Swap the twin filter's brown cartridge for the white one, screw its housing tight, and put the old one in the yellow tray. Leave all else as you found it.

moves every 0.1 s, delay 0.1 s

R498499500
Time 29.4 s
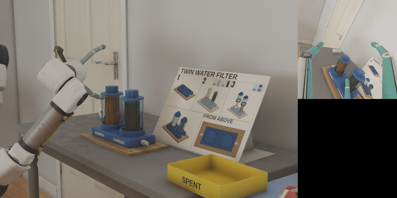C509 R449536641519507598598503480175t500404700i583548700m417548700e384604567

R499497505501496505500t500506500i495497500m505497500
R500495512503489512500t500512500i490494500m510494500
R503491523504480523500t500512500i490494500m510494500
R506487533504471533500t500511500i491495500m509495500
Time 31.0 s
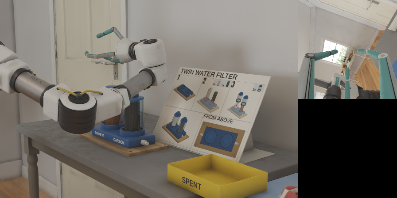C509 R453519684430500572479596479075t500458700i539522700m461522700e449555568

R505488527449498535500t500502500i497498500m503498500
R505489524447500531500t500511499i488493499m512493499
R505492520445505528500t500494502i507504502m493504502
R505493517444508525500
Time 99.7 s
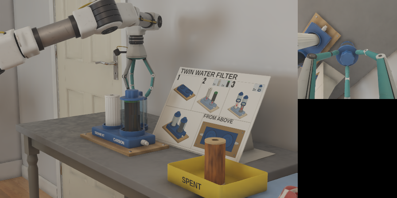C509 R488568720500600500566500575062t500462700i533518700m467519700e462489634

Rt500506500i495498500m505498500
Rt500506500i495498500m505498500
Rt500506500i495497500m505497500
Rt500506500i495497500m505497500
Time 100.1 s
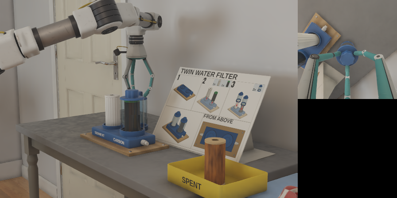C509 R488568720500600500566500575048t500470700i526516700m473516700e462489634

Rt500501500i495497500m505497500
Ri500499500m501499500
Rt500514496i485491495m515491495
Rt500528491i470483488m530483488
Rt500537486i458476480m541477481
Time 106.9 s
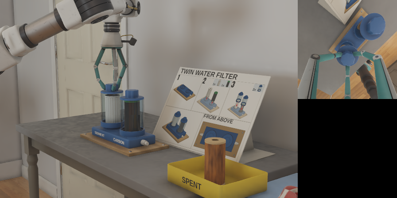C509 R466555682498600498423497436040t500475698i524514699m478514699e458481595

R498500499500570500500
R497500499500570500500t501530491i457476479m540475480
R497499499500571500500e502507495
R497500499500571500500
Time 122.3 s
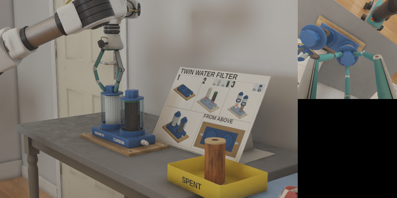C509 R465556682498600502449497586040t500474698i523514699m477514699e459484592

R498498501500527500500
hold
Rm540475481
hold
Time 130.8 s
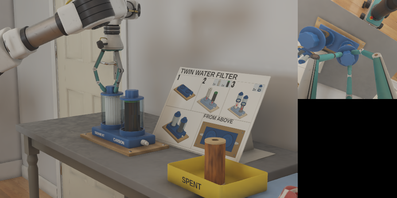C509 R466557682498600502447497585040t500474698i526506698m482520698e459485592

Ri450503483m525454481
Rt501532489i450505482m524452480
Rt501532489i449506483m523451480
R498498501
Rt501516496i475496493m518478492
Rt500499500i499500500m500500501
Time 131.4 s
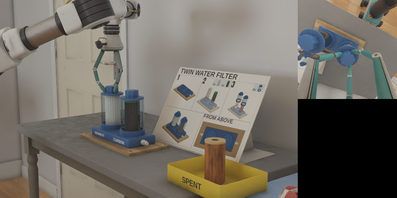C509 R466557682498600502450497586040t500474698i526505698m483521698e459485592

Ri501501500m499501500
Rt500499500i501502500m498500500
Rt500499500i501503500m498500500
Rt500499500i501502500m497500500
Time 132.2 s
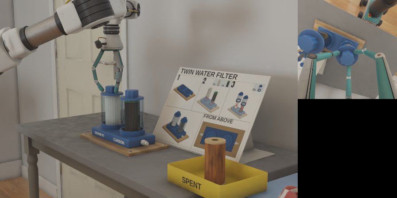C509 R465556682498600502452497588058t500463699i532514699m472521699e459484592

Rm498498500
Rt500501500
Ri500501500
Rm499500500
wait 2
R498488500t500495500i504503500m495502500
R497475499500500499500t500489500i509506500m490505500
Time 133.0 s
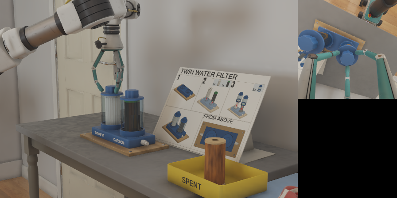C509 R465556682498600502452497588060t500464700i532518699m469518700e459485592

R489459494503500495500t500485500i513508500m486508500
R480450487506500489500t500485500i513508500m487508500
R467451478511500482500i509505500e479491456
R459457472514500477500
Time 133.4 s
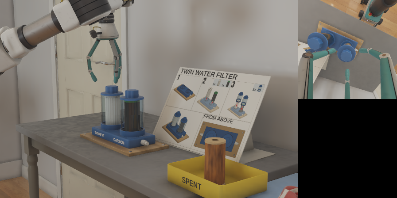C509 R461542679508599508451497587097t500444700i547528700m452528700e455481585

R460468474513500478500e482506453
R468478479511500482500e489513466
R481488488e496512481
hold
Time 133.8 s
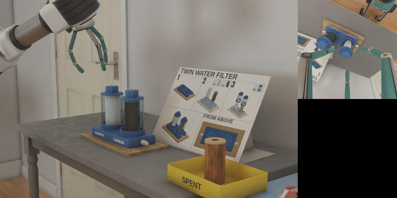C509 R452534673529594521451496587100t500444700i549528700m452528700e450481574

hold
hold
R499499500500500500500
hold
hold
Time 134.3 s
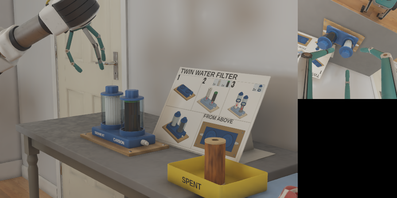C509 R451533672530593522451496587100t500444700i549528700m452528700e450483572

hold
hold
hold
hold
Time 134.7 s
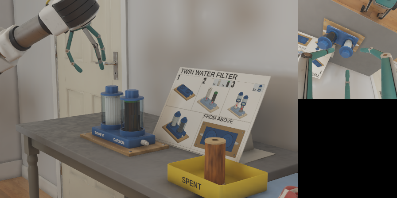C509 R451533672530593522451496587100t500444700i549528700m452528700e450483572

hold
hold
hold
hold
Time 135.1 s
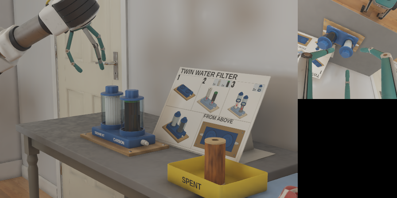C509 R451533672530593522451496587100t500444700i549528700m452528700e450483572

done
